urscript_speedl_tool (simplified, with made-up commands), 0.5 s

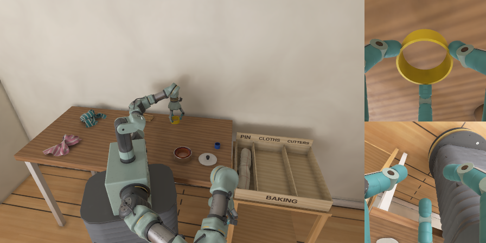R 128 838 550, -1 100 0, -98 -1 18, 49, tips 0 -32 146, 28 16 147, -28 16 146. L -73 936 1456, 0 100 1, 100 0 -1, 62, tips 0 39 146, 34 -20 146, -34 -20 146. Base. Camera 1880, -1 55 83, 100 2 0

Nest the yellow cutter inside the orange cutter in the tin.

right: speedl(in_tool([0.000, 0.000, 0.000, 0.00, 0.00, 0.00]), a=5)
right: rq_move(167)
right: set_thumb([0.000, 0.000, 0.000])
right: set_index([0.000, 0.000, 0.000])
right: set_middle([0.000, 0.000, 0.000])
left: speedl(in_tool([-0.195, 0.036, 0.000, 0.00, 0.00, 0.00]), a=5)
left: rq_move(170)
left: set_thumb([0.000, 0.000, 0.000])
left: set_index([0.000, 0.000, 0.000])
left: set_middle([0.000, 0.000, 0.000])
set_base([0.000, 0.000, 0.000])
